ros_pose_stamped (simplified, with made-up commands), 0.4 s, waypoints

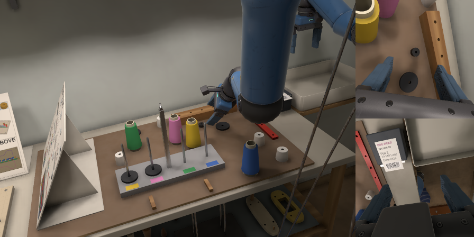R 577 -251 272, 0 0 -100, 0 -100 0, 94. L 557 149 99, 55 26 -79, 81 -41 43, 78. Base. Camera -410 529 694, 84 -21 -51, -30 -95 -10
right_pose: {position: {x: 0.5775, y: -0.2509, z: 0.2716}, orientation: {x: 1.000, y: 0.000, z: 0.000, w: 0.000}}
right_gripper: {position: 0.0940}
left_pose: {position: {x: 0.5570, y: 0.1492, z: 0.0987}, orientation: {x: 0.775, y: 0.543, z: 0.319, w: 0.053}}
left_gripper: {position: 0.0779}
base: {forward: 0.0000, left: 0.0000, turn_left: 0.000}

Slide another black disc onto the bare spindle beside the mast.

right_pose: {position: {x: 0.5773, y: -0.2510, z: 0.2719}, orientation: {x: 1.000, y: 0.000, z: 0.000, w: 0.000}}
left_pose: {position: {x: 0.5756, y: 0.1040, z: 0.0513}, orientation: {x: 0.905, y: 0.274, z: 0.318, w: -0.063}}
base: {forward: 0.0001, left: -0.0006, turn_left: 0.000}
